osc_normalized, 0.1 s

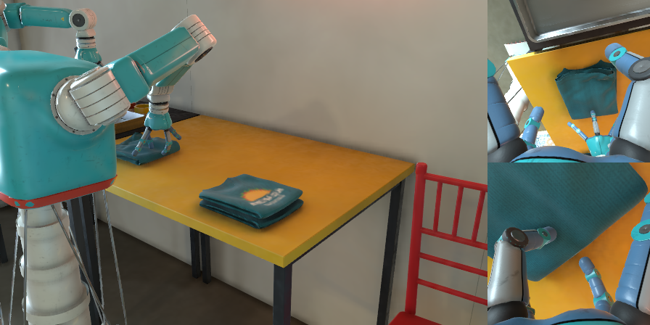R 414 56 34, -1 14 -99, 11 -98 -14, 41, tips 0 -27 123, 95 0 110, 0 27 123, -94 0 110. L 362 333 204, 0 0 -100, 81 59 0, 100, tips 0 57 123, 96 0 108, 0 -56 123, -96 0 108. Base. Camera -440 -1147 534, 67 65 -36, 69 -72 -1

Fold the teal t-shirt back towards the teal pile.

[0.002, 0.000, -0.020, 0.000, 0.000, 0.000, 0.34, 0.000, 0.000, 0.000, 0.000, 0.000, 0.000, 0.000, 0.000, 0.000, 0.000, 0.000, 0.000, 0.002, 0.004, 0.004, 0.000, 0.000, 0.000, -0.59, 0.000, 0.000, 0.000, 0.000, 0.000, 0.000, 0.000, 0.000, 0.000, 0.000, 0.000, 0.000, 0.000, 0.000, 0.000]
